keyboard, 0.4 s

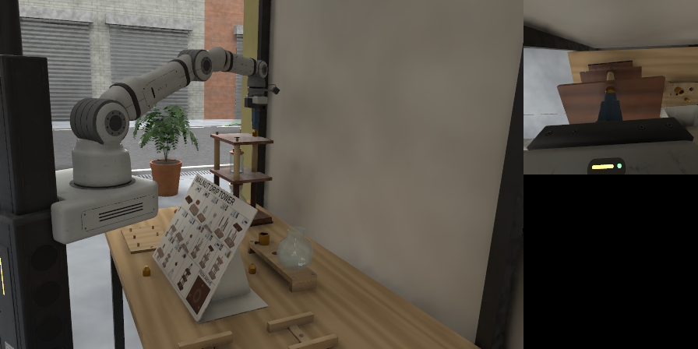R -20 194 1738, 0 100 0, 48 -1 -88, 0. Base. Camera 1293, 1 22 98, 100 -3 0

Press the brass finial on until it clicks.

> f10
